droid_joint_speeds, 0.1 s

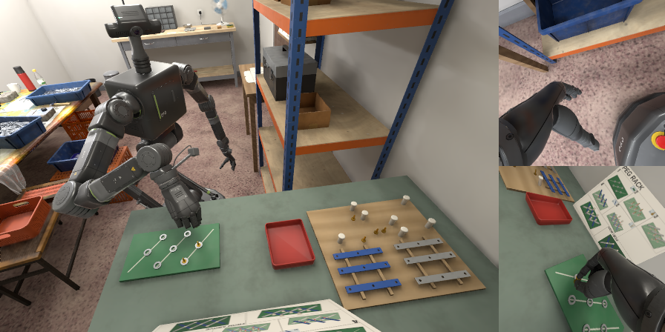R joints 27 64 -6 116 44 -95 50, 453 -439 923, 0 0 -100, 87 -50 0, 0, tips 15 37 124, 16 55 126, 7 44 72, -10 40 64, -22 39 58. L joints -1 42 -61 48 56 -7 65, 102 401 347, -26 -48 -84, -57 -62 53, 96, tips 15 12 123, 21 -106 124, 4 -106 125, -13 -107 122, -28 -104 102. Torso joints 239. Base. Camera 774 -754 1472, -30 70 -65, 94 34 -6

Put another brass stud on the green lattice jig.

[-0.01, 0.00, 0.00, -0.02, 0.00, 0.02, -0.01, 1.00, 0.000, 0.000, 0.000, 0.000, 0.000, 0.000, 0.000, 0.000, 0.000, 0.000, 0.000, 0.000, 0.000, 0.000, 0.000, -0.02, -0.01, 0.06, 0.01, -0.06, -0.03, 0.02, 0.00, 0.000, 0.000, 0.000, 0.000, 0.000, 0.000, 0.000, 0.000, 0.000, 0.000, 0.000, 0.000, 0.000, 0.000, 0.000, 0.000, -0.039, 0.071, -0.20]
